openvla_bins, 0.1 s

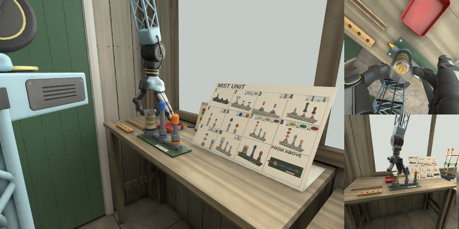R -102 -5 867, -7 97 24, 96 13 -25, 53, tips 0 -41 165, 30 102 174, 0 35 163, -30 108 171. Camera 312, -1 -97 -23

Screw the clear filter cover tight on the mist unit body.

128 128 128 128 121 126 90 128 128 128 128 128 128 128 129 129 128 128 128
